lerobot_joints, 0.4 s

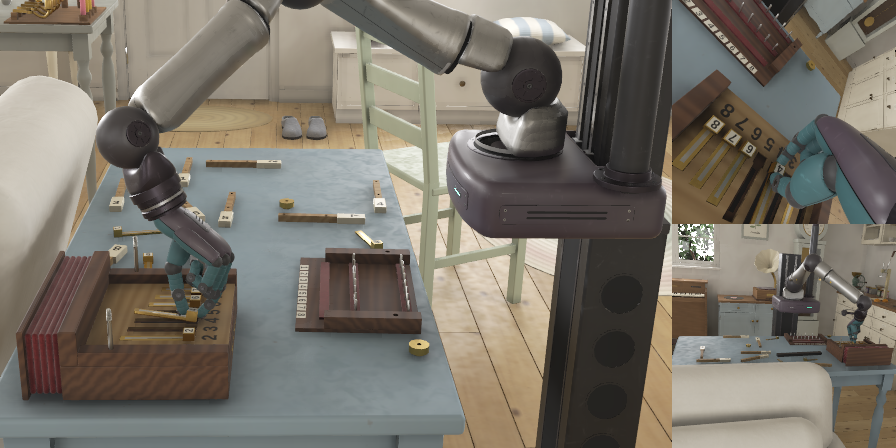R joints 0 66 42 70 -20 76 -147, 518 234 853, 17 14 -97, -98 0 -18, 2, tips 16 34 124, 16 58 125, 6 45 62, -10 43 56, -22 42 51. Torso joints 693. Base. Camera 397 1419 1431, -5 -93 -36, -100 4 2
{"j1.pos": 0.2, "j2.pos": 66.0, "j3.pos": 42.0, "j4.pos": 69.5, "j5.pos": -20.0, "j6.pos": 76.3, "j7.pos": -146.7, "grip.pos": 2, "thumb_x.pos": 15.7, "thumb_y.pos": 34.4, "thumb_z.pos": 123.5, "index_x.pos": 16.0, "index_y.pos": 58.5, "index_z.pos": 124.8, "middle_x.pos": 6.3, "middle_y.pos": 44.8, "middle_z.pos": 62.4, "ring_x.pos": -10.2, "ring_y.pos": 42.7, "ring_z.pos": 56.1, "little_x.pos": -21.9, "little_y.pos": 41.9, "little_z.pos": 51.4, "t1.pos": 693.4, "forward.pos": 0.0, "left.pos": 0.0, "turn_left.pos": 0.0}

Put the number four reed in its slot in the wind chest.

{"j1.pos": -2.6, "j2.pos": 66.1, "j3.pos": 40.0, "j4.pos": 68.1, "j5.pos": -21.0, "j6.pos": 78.6, "j7.pos": -143.4, "grip.pos": 0, "thumb_x.pos": 17.0, "thumb_y.pos": 45.1, "thumb_z.pos": 119.9, "index_x.pos": 17.5, "index_y.pos": 48.4, "index_z.pos": 121.5, "middle_x.pos": 6.2, "middle_y.pos": 44.8, "middle_z.pos": 62.2, "ring_x.pos": -10.4, "ring_y.pos": 43.0, "ring_z.pos": 56.0, "little_x.pos": -21.5, "little_y.pos": 41.9, "little_z.pos": 51.4, "t1.pos": 693.4, "forward.pos": 0.0, "left.pos": 0.0, "turn_left.pos": 0.0}
